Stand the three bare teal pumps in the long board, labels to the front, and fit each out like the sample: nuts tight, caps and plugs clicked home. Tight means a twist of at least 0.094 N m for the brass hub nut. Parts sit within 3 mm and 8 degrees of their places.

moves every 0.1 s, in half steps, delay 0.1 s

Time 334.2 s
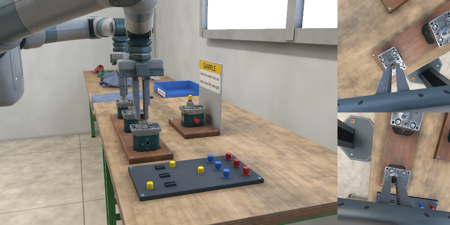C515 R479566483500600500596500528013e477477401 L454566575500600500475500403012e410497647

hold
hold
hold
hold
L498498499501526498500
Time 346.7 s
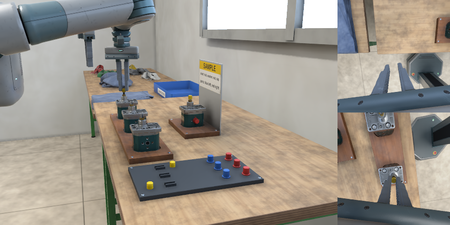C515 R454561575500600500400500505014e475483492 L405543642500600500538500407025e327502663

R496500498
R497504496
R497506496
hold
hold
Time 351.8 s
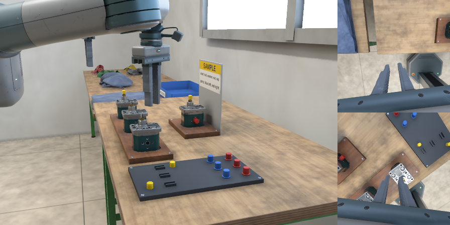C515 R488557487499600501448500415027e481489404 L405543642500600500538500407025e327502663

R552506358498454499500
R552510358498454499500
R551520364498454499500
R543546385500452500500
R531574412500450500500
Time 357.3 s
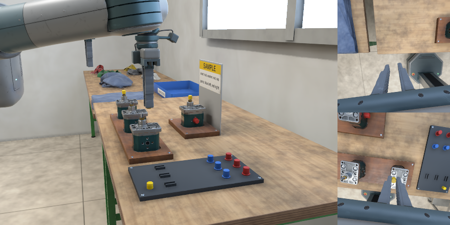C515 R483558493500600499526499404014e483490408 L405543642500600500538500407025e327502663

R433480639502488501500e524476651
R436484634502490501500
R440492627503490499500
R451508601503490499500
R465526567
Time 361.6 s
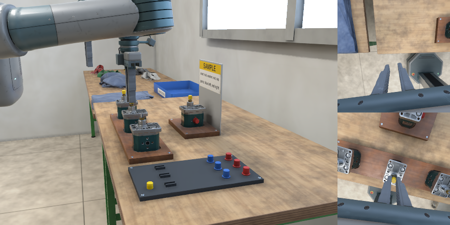C515 R466563529500600500537500407014e489491447 L405543642500600500538500407025e327502663

R497514496
R497504496e500496500
R497498496
R497494496
hold
hold
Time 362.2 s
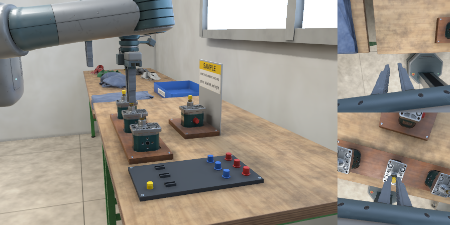C515 R466563529500600499537500407014e489490447 L405543642500600500538500407025e327502663

hold
R497492496500500500513
hold
hold
R499498497
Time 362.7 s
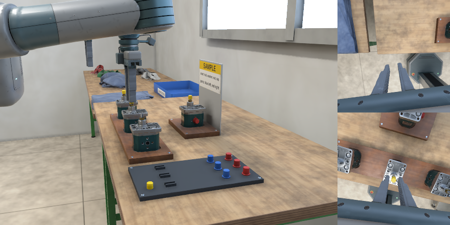C515 R466562529500600499537500407027e489490447 L405543642500600500538500407025e327502663

R499496497
R500478496
R501456489
R505438464
R510436433
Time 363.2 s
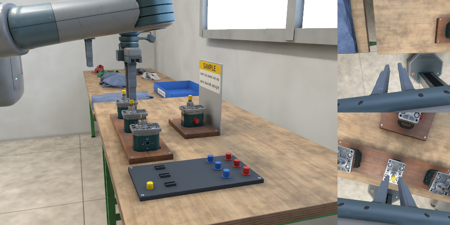C515 R467558528500600499537500407027e489488447 L405543642500600500538500407025e327502663

R517456398 L497498496
R523482374e489496370
R526504360500500500500e483510360
R526514356e476518352
R526518356e468524350
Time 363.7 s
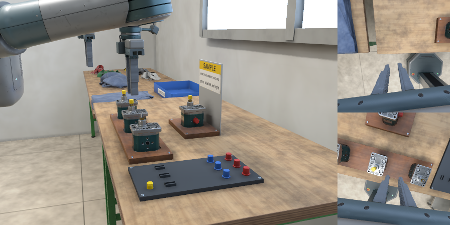C515 R471553508500600500537500407027e487485427 L405543642500600500538500407025e327502663

R525520355e459528350
R525520355e450528354
R526518356e441528354
R526518356e433528361
R526518356e425530363
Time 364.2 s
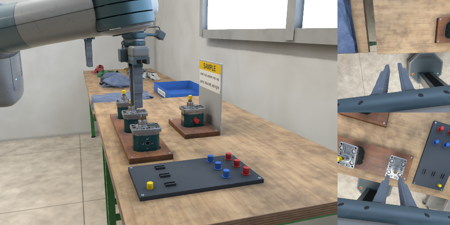C515 R476557480500600500537500407027e479490397 L405543642500600500538500407025e326502663

R526518356e419530371
R526518356e411528376
R526520356e407528385
R525520355e401526391
R526520356e400522402
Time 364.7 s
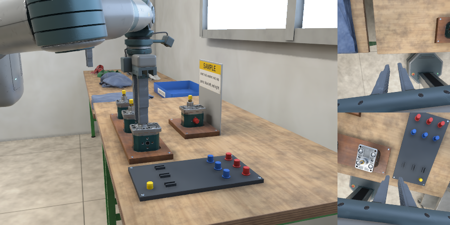C515 R482560452500600500537500407027e462496371 L405543642500600500538500407025e326502663

R526520356
R524534364
R521554378500502500500
R514580408
R510594442
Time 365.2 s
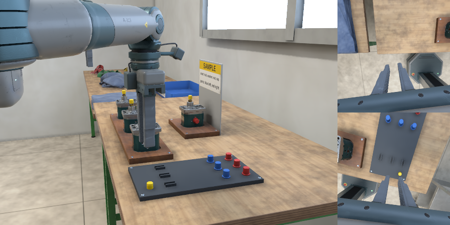C515 R487567425499600501537501407027e443501354 L405543642500600500538500407025e327503663

R504588471499500497500
R501568489
R499540497
R498520499
R498506499
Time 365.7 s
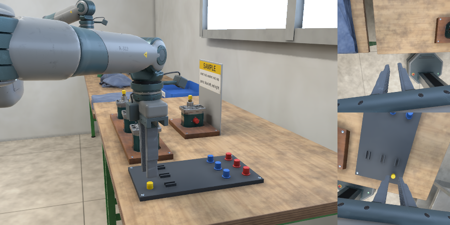C515 R488582420500600500537500407027e438505351 L405543642500600500538500407025e327503663

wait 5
R497498501
hold
hold
hold
R499508502
R500518504499500502500
R498528504
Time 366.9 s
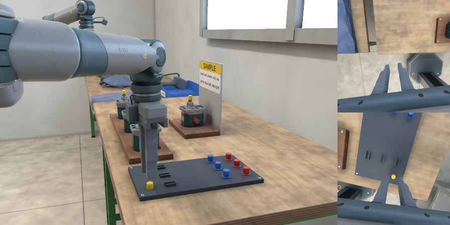C515 R488582420500600500537500407027e438506351 L405543642500600500538500407025e327503663

R499532502
R498532499
R498528499
R498520499
hold
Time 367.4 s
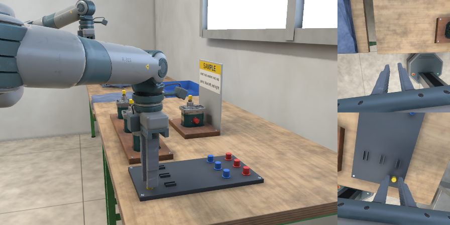C515 R488588421499600500537500407027e440507352 L405543642500600500538500407025e327503663

hold
hold
hold
R498498499500500500473
hold
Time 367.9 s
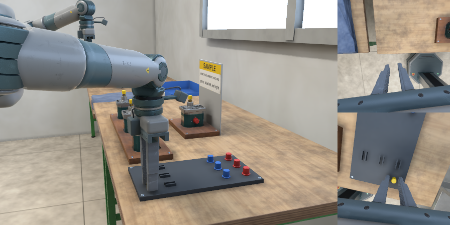C515 R488590421499600500537500407024e440508352 L405543642500600500538500407025e327503663

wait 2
R498492499
R498480499
R496468512
R493460535e526484516
R489454564
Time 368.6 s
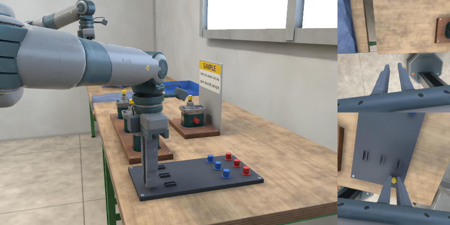C515 R488588421500600500537500407014e440507352 L405543642500600500538500407025e327503663

R486448592
R483440609
R481436617
R480434620
R480434620e588466587
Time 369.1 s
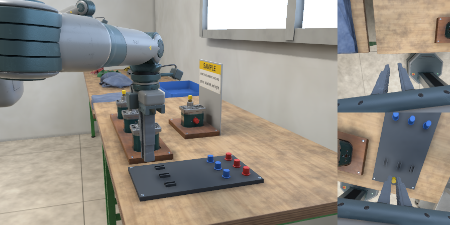C515 R486578438500600499537500407014e451504361 L405543642500600500538500407025e327502663

R479434622
R481432621
R480434623
R481434621e572454608
R481442617
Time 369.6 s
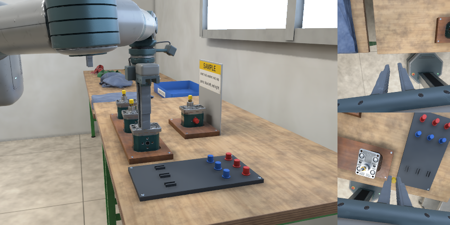C515 R482565462500600499537500407014e468497379 L405543642500600500538500407025e326502663

R481454610
R483476588
R488502557
R494516528
R497516510
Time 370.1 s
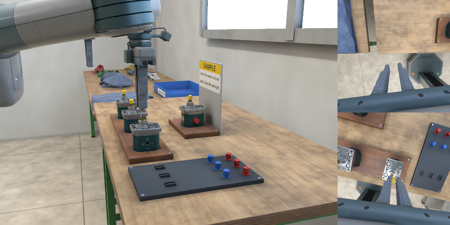C515 R479557482500600499537499407014e479491398 L405543642500600500538500407025e327502663

hold
hold
hold
hold
R497500496
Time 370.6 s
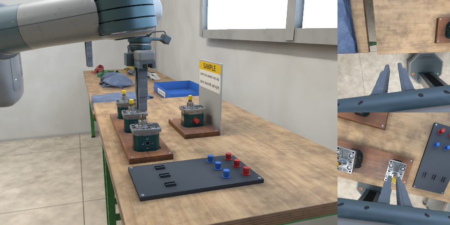C515 R479559484499600500537500407014e480492399 L405543642500600500538500407025e327502663

hold
R499502493
R500504491
R499510493
R498514495
R497512496
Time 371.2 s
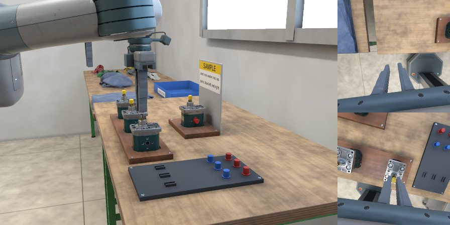C515 R479560483499600500537500407014e479493398 L405543642500600500538500407025e327502663

hold
R499502497
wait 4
R500498496
hold
hold
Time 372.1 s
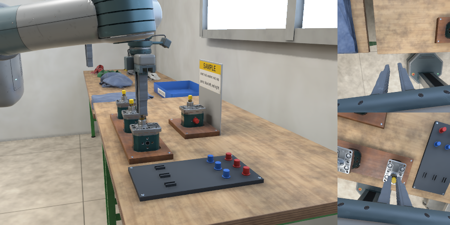C515 R479562483499600500537500407014e479494398 L405543642500600500538500407025e327502663

R500504496
R499508497
R499514497
R499516497
R500516496
R498520495
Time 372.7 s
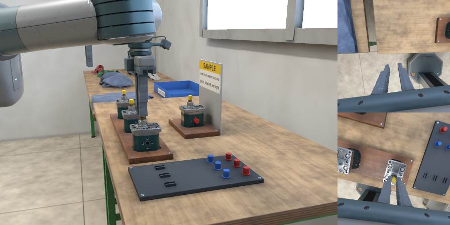C515 R479563483499600500537500407014e479494398 L405543642500600500538500407025e327502663

R498524495
R498524495
R500526496
hold
hold
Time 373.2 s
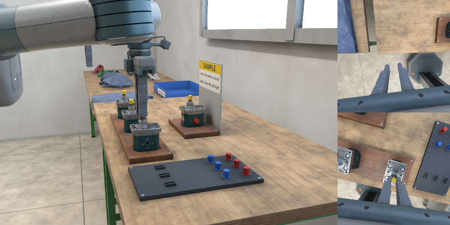C515 R479563483500600500537500407014e479495398 L404543642500600500538500407025e327502663

hold
R498516495
R498504495
R498500495
R498496495
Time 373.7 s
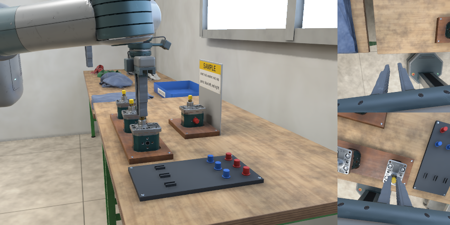C515 R479563483499600500537500407014e479495398 L405544642500600500538500407025e327502663

R498494495
hold
hold
hold
R499494497500500500514
hold
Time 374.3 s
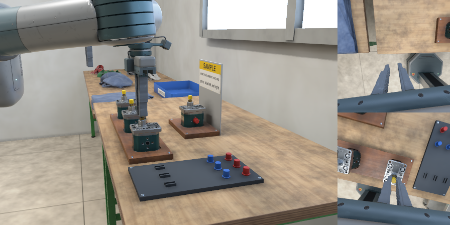C515 R479563483499600500537500407019e479495398 L405543642500600500538500407025e327502663

hold
R499500497
R499490497499500497500
R502468496500500496500
R519454490502500492500e491472486
R551452477506500489500e483476473
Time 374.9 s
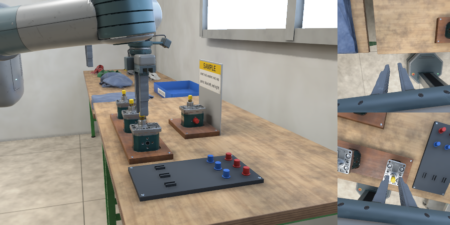C515 R479561483500600500537500407028e479494398 L405543642500600500538500407025e327502663

R581474466507500486500e479494459
R605508456507500486500e478514457
R618538452508500481500
R625556448509500475500
R623558452512500468500
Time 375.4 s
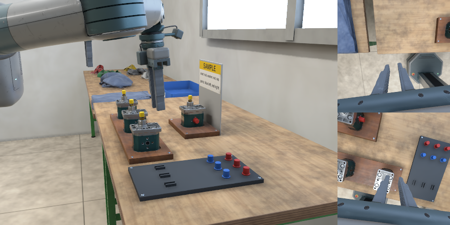C515 R494558477508600504537500407028e475493391 L405543642500600500538500407025e327502663

R615552457514500460500
R604544462517500455500
R594538468519500451500
R585532472519500451500
R576528477519500451500
